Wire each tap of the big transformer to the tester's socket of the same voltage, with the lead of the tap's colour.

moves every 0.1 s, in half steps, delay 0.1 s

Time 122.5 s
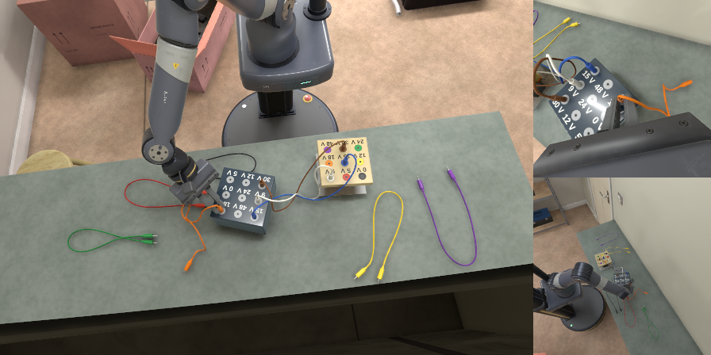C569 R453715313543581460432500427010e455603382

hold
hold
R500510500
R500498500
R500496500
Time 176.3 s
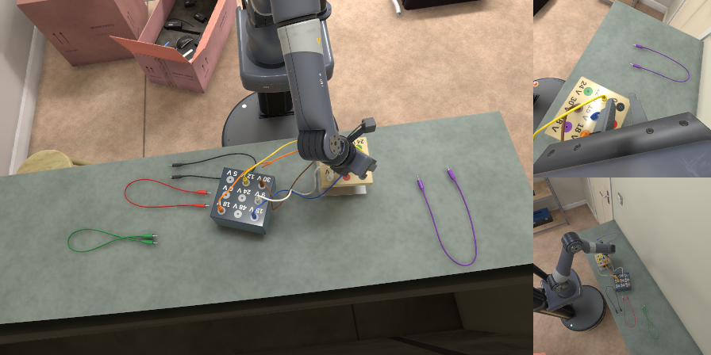C569 R548704336559580510558466426026e500595385

R529516497493554497500
R530516495492552499500
R530518495491552505500
R532518496494552508500
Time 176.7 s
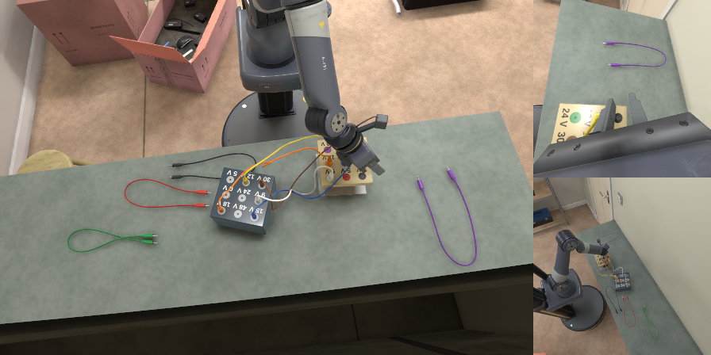C569 R555707335560578480523460412026e504592390

R534518497493552510500
R533518494495552513500
R532520496496554516500
R534518497498554514500
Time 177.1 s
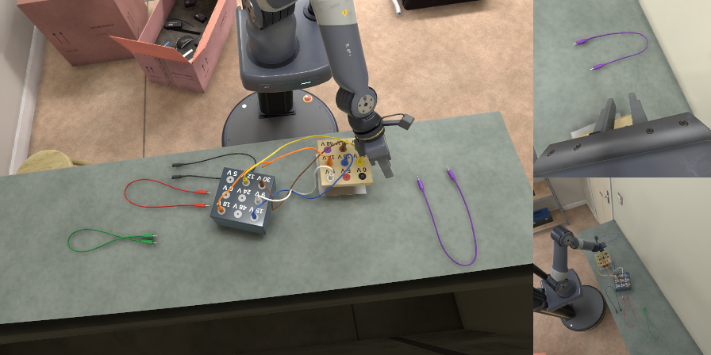C569 R562712334540581457491456411026e515592395

R534516497501552513500
R529518497505552513500
R529518499509552510500
R526516500509550508500
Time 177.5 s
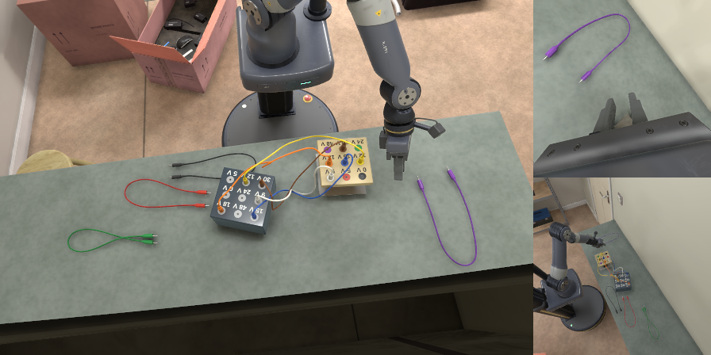C569 R569716333511584447461454420026e529597397

R526516500513552505500
R526514500518552503500
R524514499522550500500
R524514499522546499500
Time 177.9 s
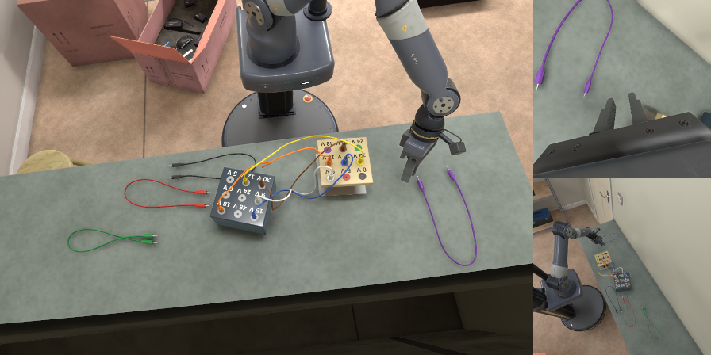C569 R576720333487589456434459436026e539606395

R524514499525544498500
R526512500530544495500
R524512499534542493500
R522512499534540491500
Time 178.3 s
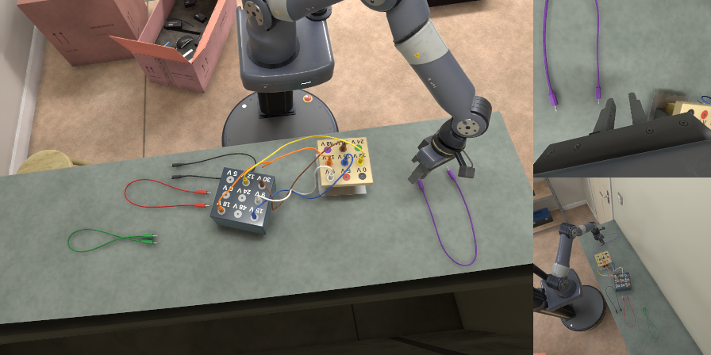C569 R582723333478596481415471456026e544616388

R524512499536536491500
R524514499540532489500
R522518499540528487500
R520522500538522488500
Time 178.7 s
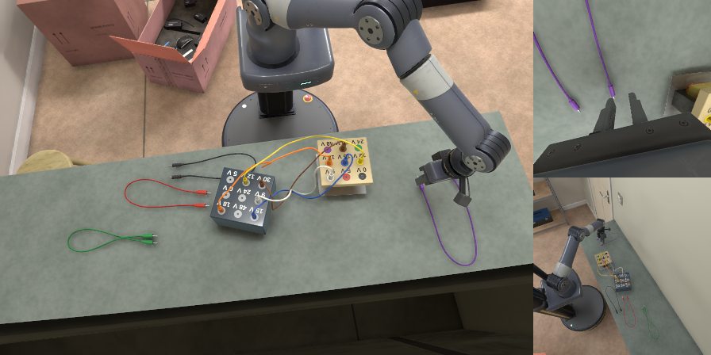C569 R588726333484598515404487476026e545630378

R514528502531516489500
R506532501520508493500
R502524501510504498500
R499512502
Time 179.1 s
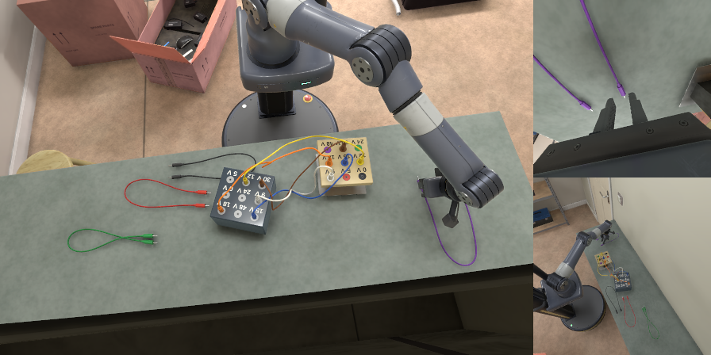C569 R592732333494592539401499487026e544647370

hold
hold
hold
hold
R494508508501496498500
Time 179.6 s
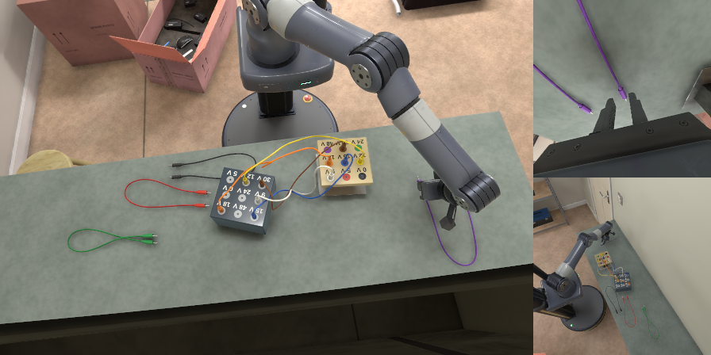C569 R592734333494592540401499488026e545649369

R494518515503492499500
R494524515502492501500
R495526511500494500500
R497524507
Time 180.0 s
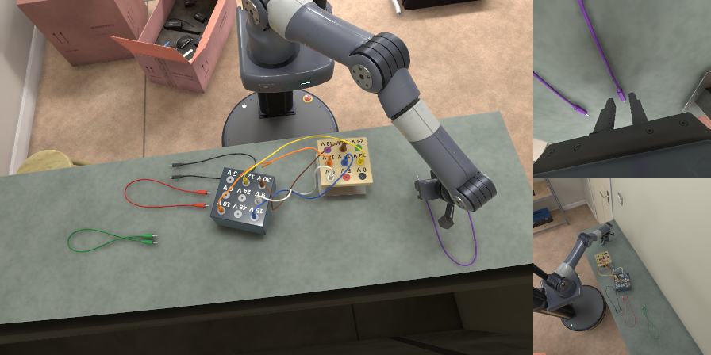C569 R591737335493591541401499483026e545650370

R497516503
R497508501
hold
R497500501500500500474
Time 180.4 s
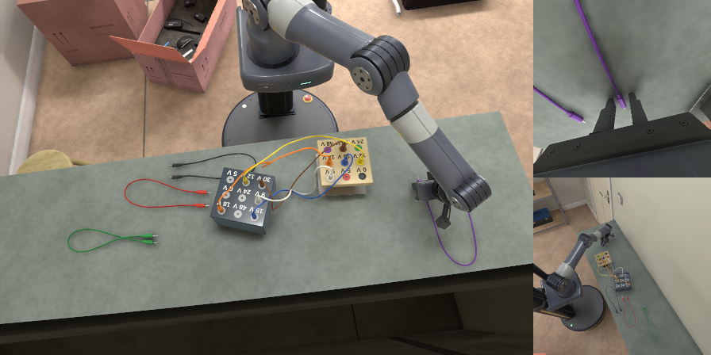C569 R591741335492591541402500482026e546652369

hold
hold
hold
hold
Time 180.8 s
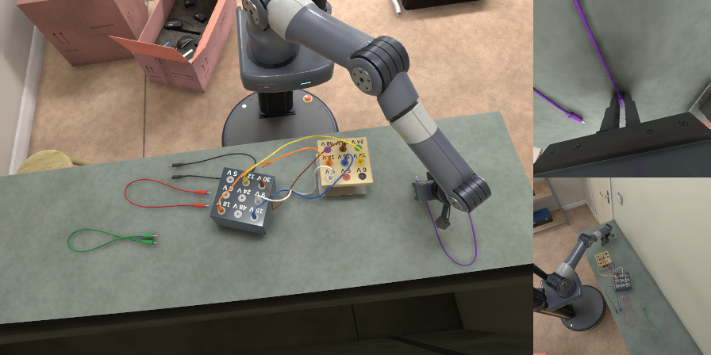C569 R591741335492591541402499482011e545652369

hold
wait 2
R500480500499500497500
R495458496501498494500
R480434481504494480500
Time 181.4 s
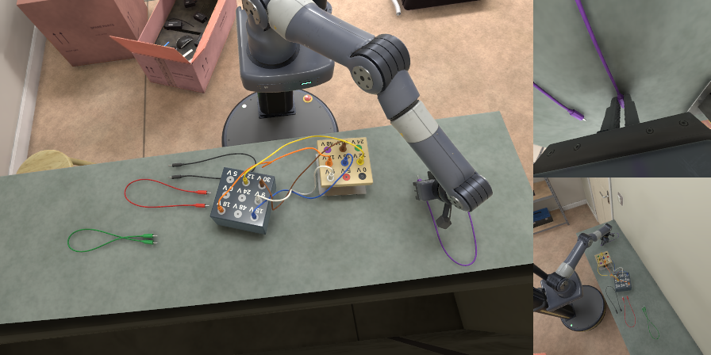C569 R591738335493591540402500482010e545651370

R466420468507492468500
R457410458505492458500
R452406449499490452500
R445404444491490450500
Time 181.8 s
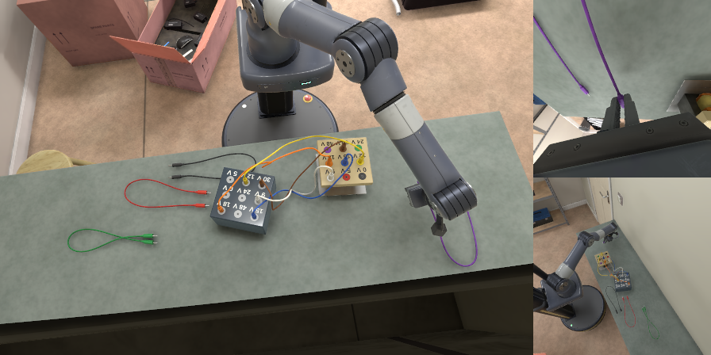C569 R583721327514589543407526476010e535637367

R445406444485492454500
R444406442477494458500
R445408440469494461500
R443412439463496465500
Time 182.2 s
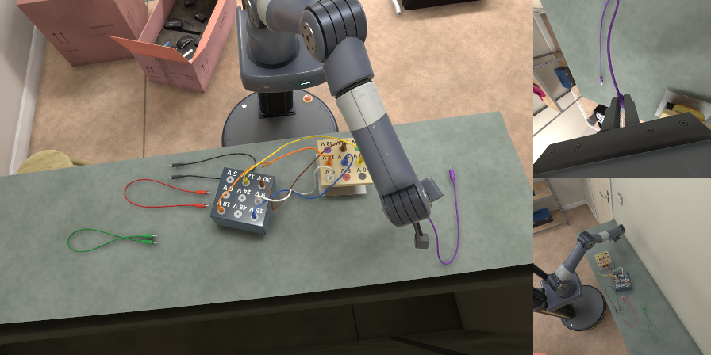C569 R572701314542585533422552465010e519621366

R442416436458496471500
R443422435455496479500
R443424430451496483500
R442430427450496490500
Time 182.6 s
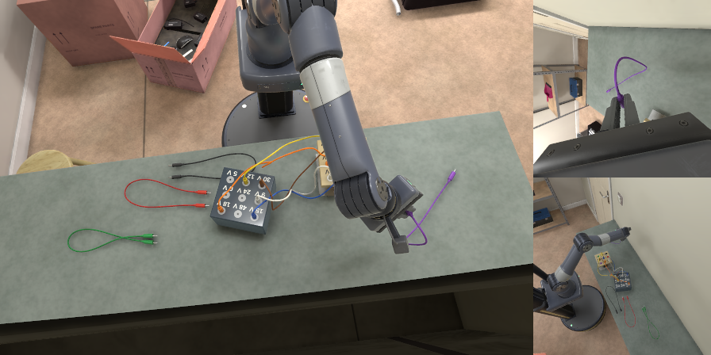C569 R560683300559581507435552445010e506608371

R443432426448496495500
R441438425447496501500
R438444426449496507500
R426452429450496511500
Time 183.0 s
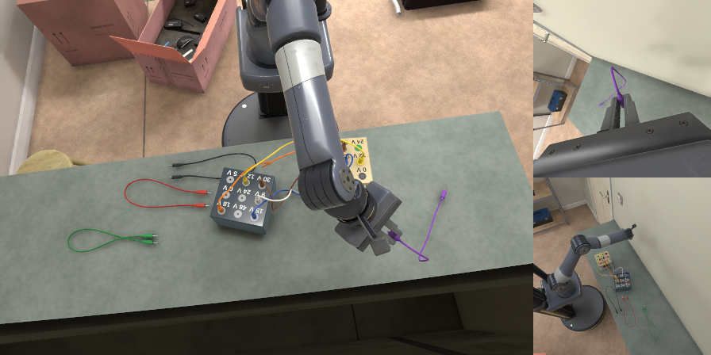C569 R547669283561576478438528426010e498602375

R410460440452500516500
R392480467459506526500
R383504500467510532500
R385524531475510533500
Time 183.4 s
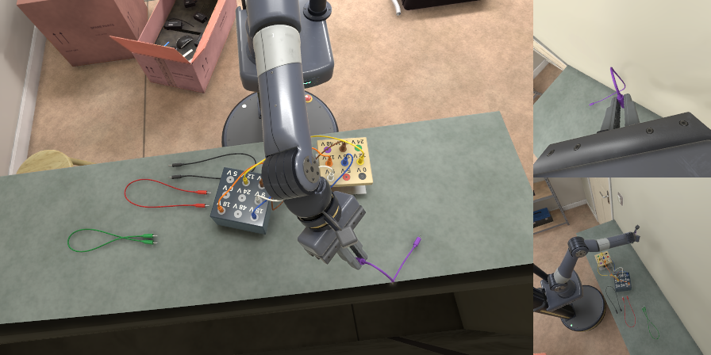C569 R526664272549573453436493423010e492598379

R395538553480512531500
R402546563485516520500
R403548565489518506500
R404548563492520492500
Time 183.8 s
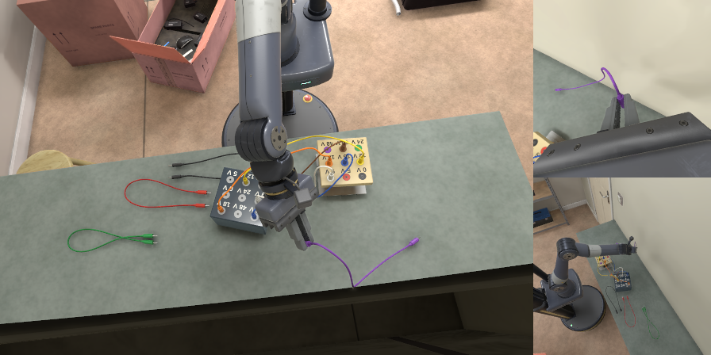C569 R503672283530572438432471433010e487589391

R406546562493522482500
R408546563493524475500
R407544560496524474500
R407548560498524475500
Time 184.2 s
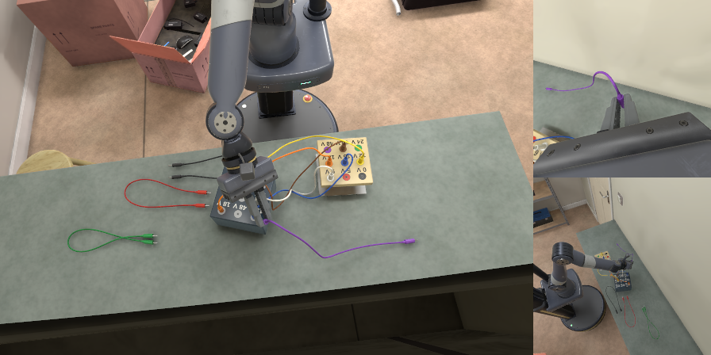C569 R483682297529564429418479447010e480586397

R416554555499524476500
R433566545503520477500
R454572531507512483500
R477560514509506489500
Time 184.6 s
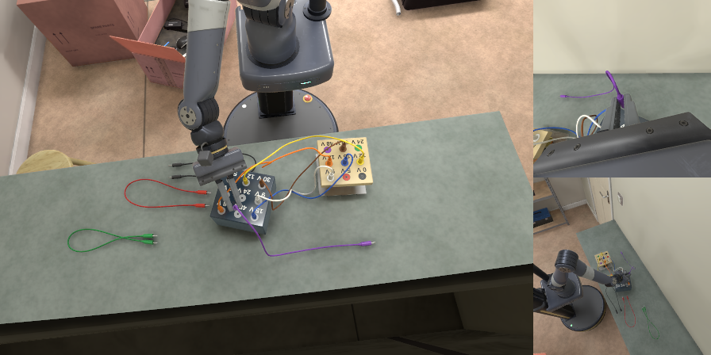C569 R466695307528560425408494461010e469589395

R493542506507502494500
R501522503
hold
hold
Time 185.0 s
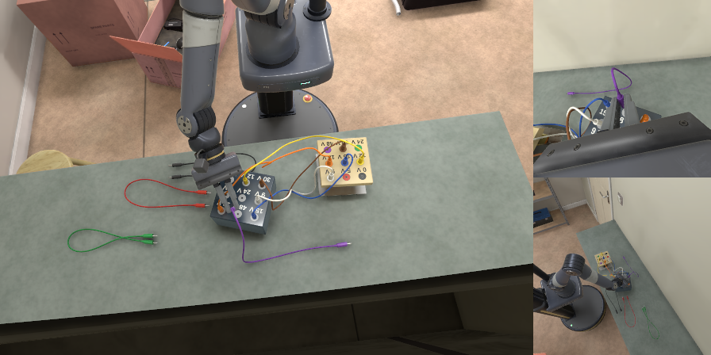C569 R464703308529562427407499462010e465594389

hold
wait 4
R500500500
hold
hold
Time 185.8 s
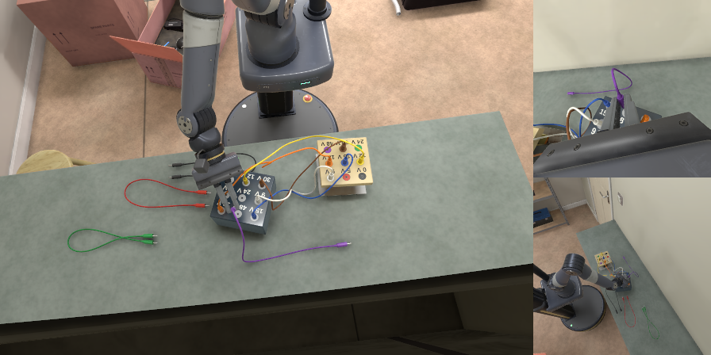C569 R465703308529562427407499462010e465594389

hold
R503506503493500495500
R503514503486500492500
R502520505481502490500
R501524507477502488500
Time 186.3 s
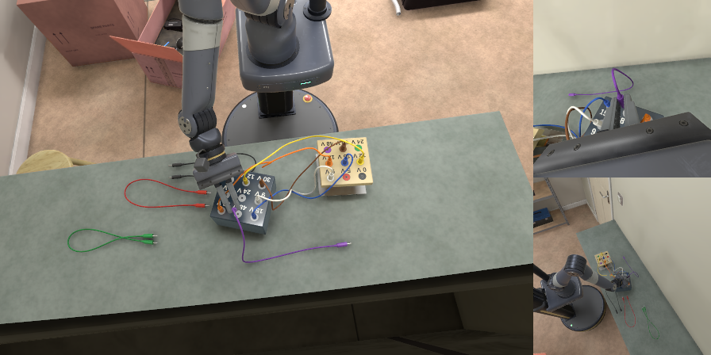C569 R465705309531557424407500462010e463596387

R501524507476502490500
R500522504482502492500
R501518503
R501514503496500498500
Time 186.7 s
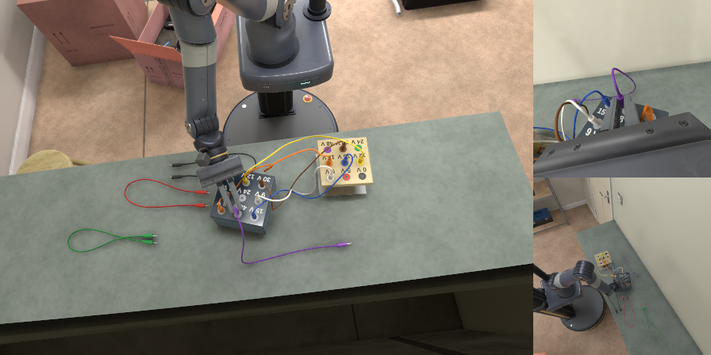C569 R465710309533542416407501464010e456605380

R501512503
R501514503
hold
hold
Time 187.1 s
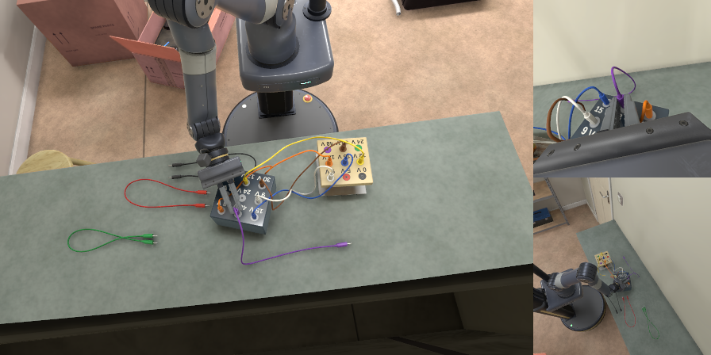C569 R465712309533539414407501464010e455608378

hold
R504512502
R504518502
R504520502
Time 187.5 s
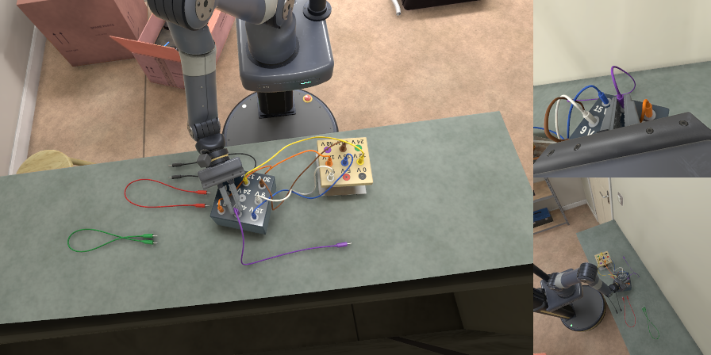C569 R465713309533539414407501464010e454608377

R504522502
R504522502
hold
hold
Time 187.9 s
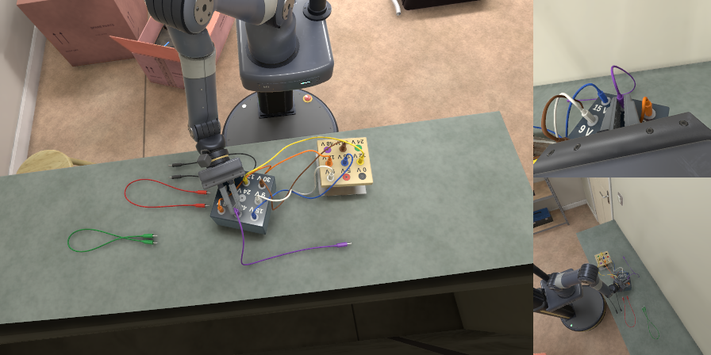C569 R465714309533538414407500464010e454610376

hold
R504518502
R504520502
R504520502
hold
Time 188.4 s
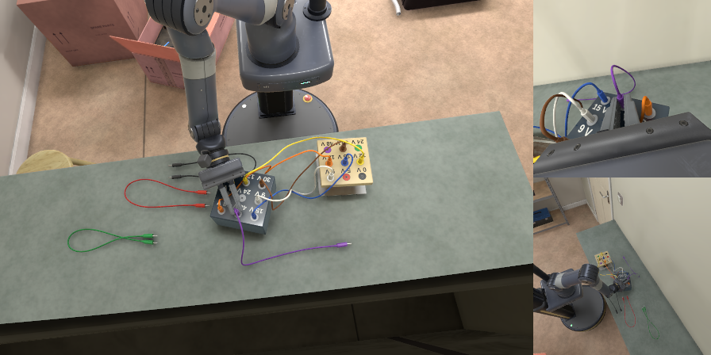C569 R465714309533538414407500464010e453610376

hold
R504510502
R504502502
R504500502
hold
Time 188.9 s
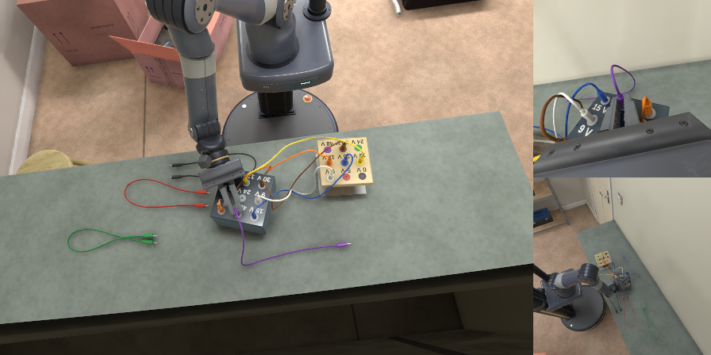C569 R465714309533540414407501464010e454609376

hold
R503500503503498499516
hold
hold
hold
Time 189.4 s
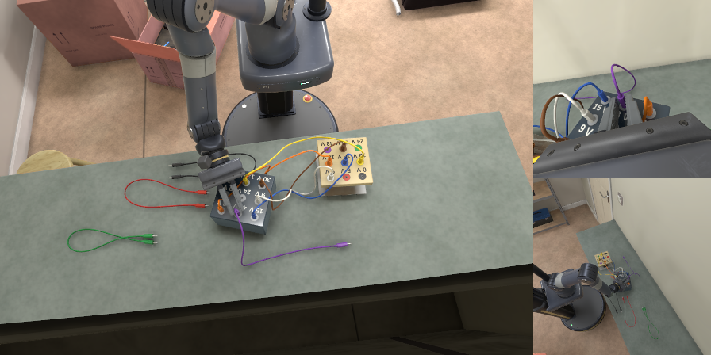C569 R465714309534541415407501464016e454609377

hold
R500498500
R497492507501502498500
R492482523502506496500
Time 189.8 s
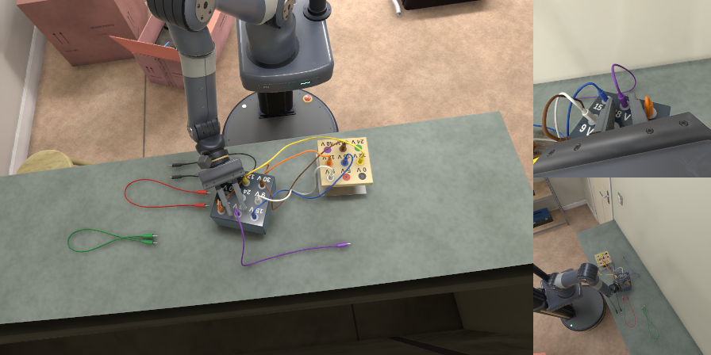C569 R465714310534541415407502464026e454609377

R489466537506510485500
R492454540510512472500
R502440531513512460500
R520428515514508452500
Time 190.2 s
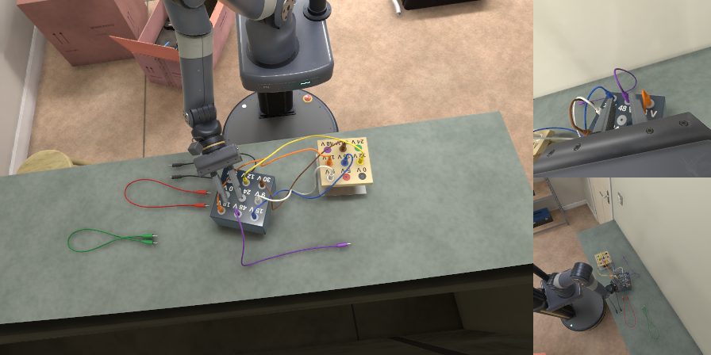C569 R463706317534541415406518471026e454602384

R533422499515502450500
R545422486517498451500
R555434478520494452500
R566446474526490454500
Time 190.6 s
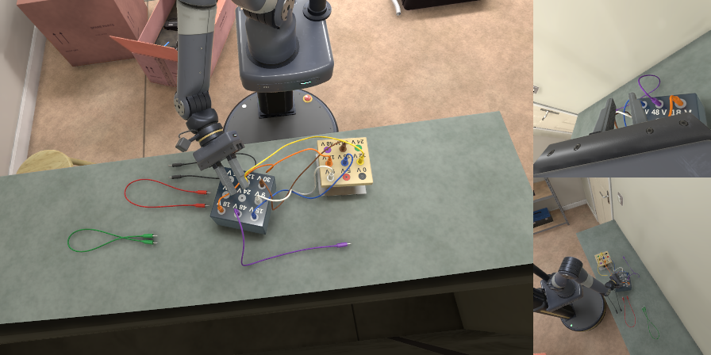C569 R471690316547536420419554477026e460593393

R571460471531488457500
R575472471534488460500
R576484469539488464500
R573490470541488470500
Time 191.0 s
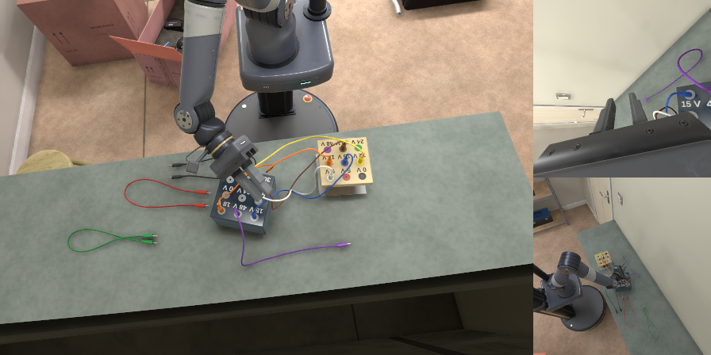C569 R487682310565537434442580488026e467591393

R573498470544490473500
R571508471547492476500
R567518474550496480500
R562528476550498484500
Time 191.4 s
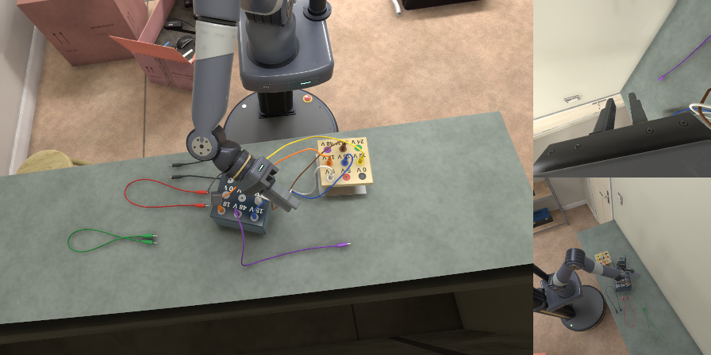C569 R503683303577544453458590514026e472594386

R555538478551500487500
R545546480551504491500
R539552486553508494500
R531554489551510498500
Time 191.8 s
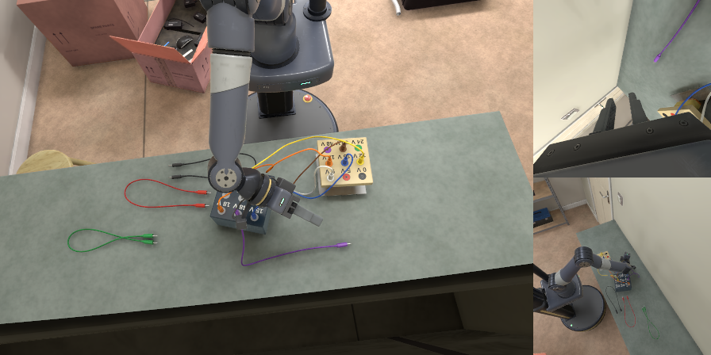C569 R515692298580552471465580549026e476602376

R525558491552512500500
R521558492550514504500
R520562493550516506500
R520560493549520508500
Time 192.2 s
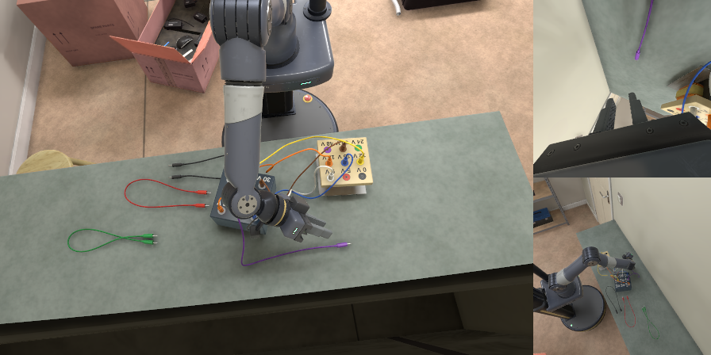C569 R520705296577562487470554579026e480612367

R518562494547522511500
R516564494547522513500
R516562494542522514500
R515560495538520514500
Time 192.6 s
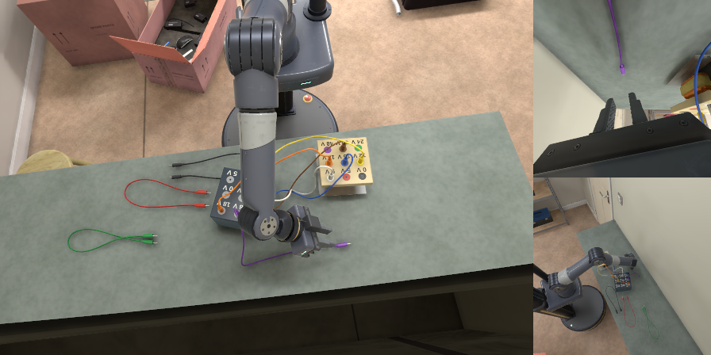C569 R524720294570571500481519596026e484622359

R512556497529516513500
R507548499517510507500
R502532501507504503500
R499512502
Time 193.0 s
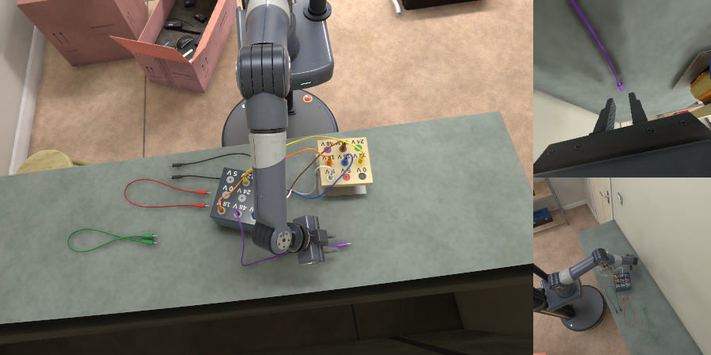C569 R527731293565576507490500599026e488633354

hold
hold
hold
hold
R514508504
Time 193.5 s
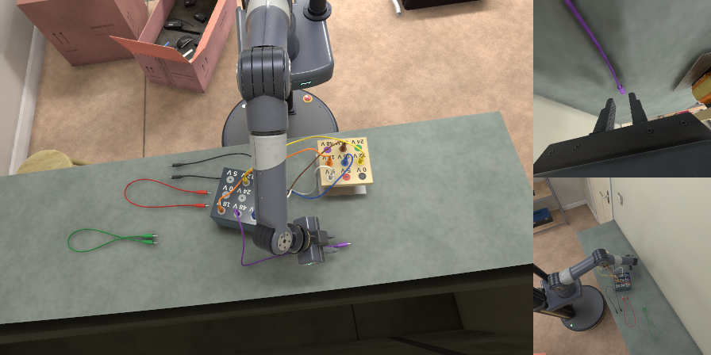C569 R527732293565576507490499599026e488634353

R526520505499498502500
R530530506499496502500
R524530506
R514528504
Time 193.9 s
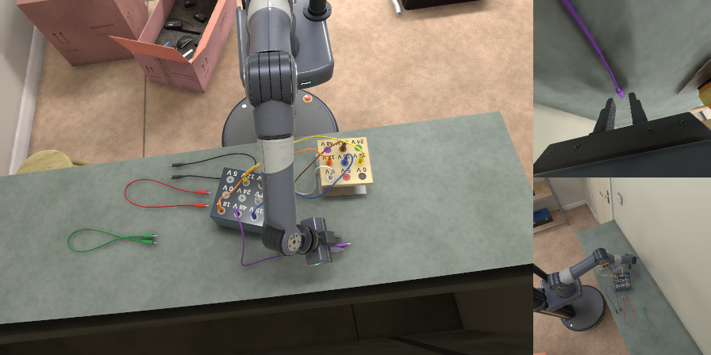C569 R532737293564576508488499599026e491636352

R504520502500500500500
R499510502
hold
R499502502500500500474
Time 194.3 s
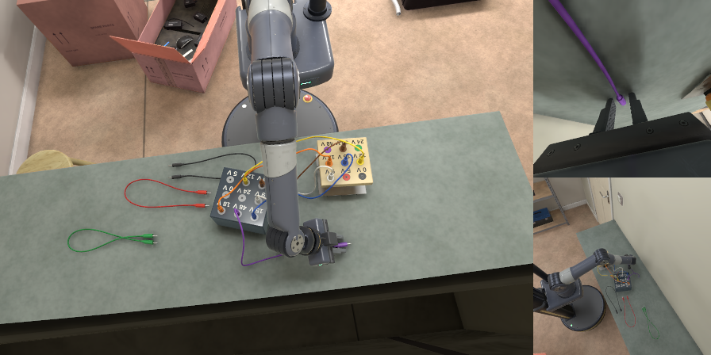C569 R533741294564576508488499599026e492640351

hold
hold
hold
hold
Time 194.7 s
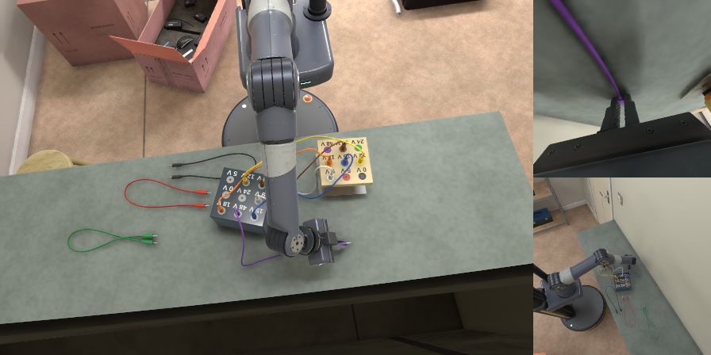C569 R533741294564576509488499599010e492640351

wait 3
R500482500497500501500
R499458502497498503500
R493428510491492511500
R489406515485486520500
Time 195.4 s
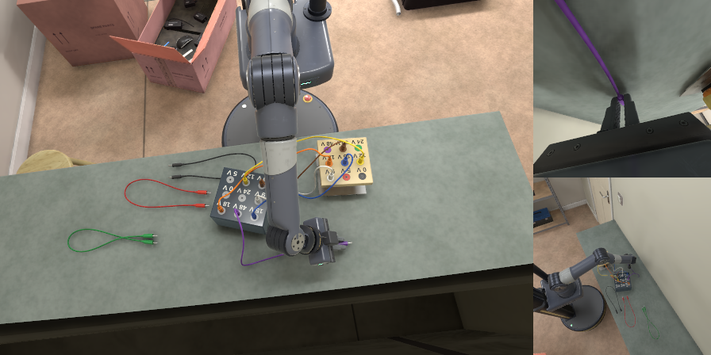C569 R533737294563577508487500599010e492636352

R487392521481482524500
R486386522477480529500
R484384523476478531500
R483382525476476531500
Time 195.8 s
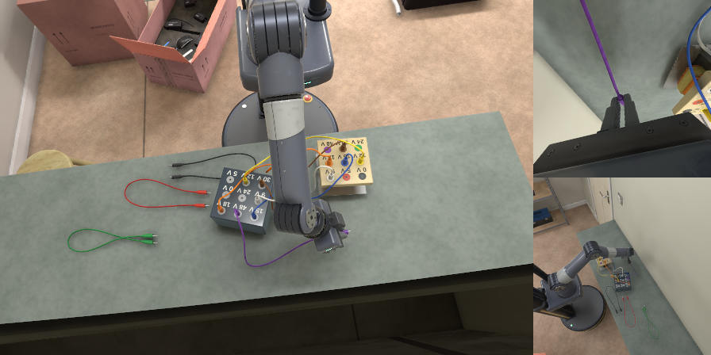C569 R530715298548588503474511596010e495615364

R483384525476478531500
R483384525476478531500
R481382529474478530500
R481382533474478530500
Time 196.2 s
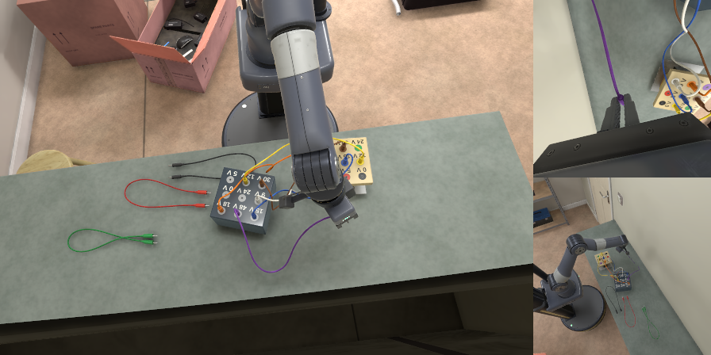C569 R527689303526596491454520587010e497596382

R483384540476478531500
R482390547476478531500
R480398557476480531500
R480406572476480531500
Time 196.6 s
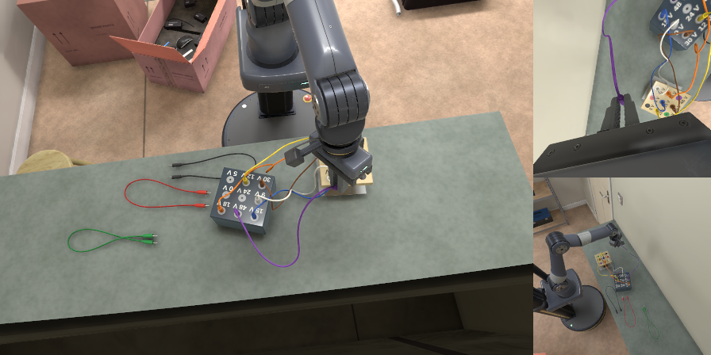C569 R523664311507597475436523573010e497584403

R484430589476478531500
R487464601476480531500
R495506604476482531500
R501544596479484530500
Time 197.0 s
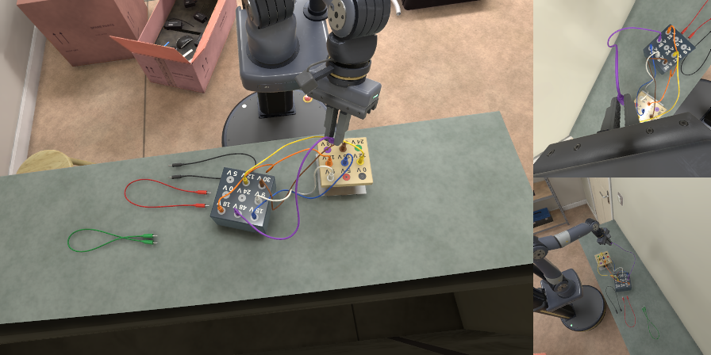C569 R519650330489589457420518557010e491577429

R507576575482488527500
R513598557484494523500
R515608541485498520500
R515610532489500517500
